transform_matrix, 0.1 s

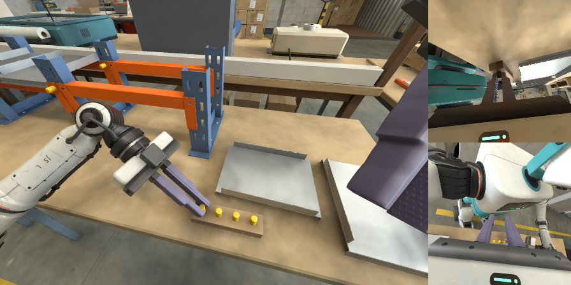R 192 -147 263, -43 56 -71, 36 83 44, 32. L 309 0 41, -46 -66 -59, 82 -57 1, 12. Base. Head -7 43. Camera 152 -10 370, 72 -9 -68, -12 -99 0
right matrix: -0.828 0.357 -0.431 0.192 0.065 0.826 0.560 -0.147 0.556 0.436 -0.707 0.263; gripper: 0.032
left matrix: 0.344 0.819 -0.459 0.309 0.484 -0.573 -0.661 0.000 -0.804 0.005 -0.594 0.041; gripper: 0.012
base: 0.000 0.000 0.000
head: -0.124 0.752

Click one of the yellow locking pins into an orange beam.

left matrix: 0.344 0.820 -0.458 0.309 0.484 -0.573 -0.661 0.000 -0.804 0.005 -0.594 0.057; gripper: 0.000
